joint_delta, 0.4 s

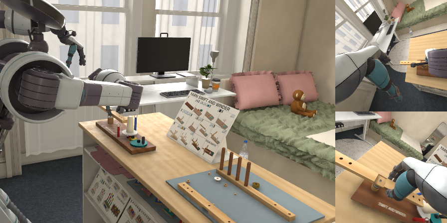R joints 99 -19 -91 70 40 -87 92, 640 449 111, -1 4 -100, 100 -1 -1, 30, tips 21 33 153, 34 84 155, 9 84 154. L joints 71 119 -40 130 80 -67 61, 454 576 382, 0 0 -100, -82 -57 0, 119, tips 21 14 152, 30 -130 154, 6 -130 154. Torso joints 486. Base. Camera -233 -1396 755, 54 79 -29, 84 -54 7

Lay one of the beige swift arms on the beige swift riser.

R496500498499496503501485t503526492i499486496m499489496 B500500500
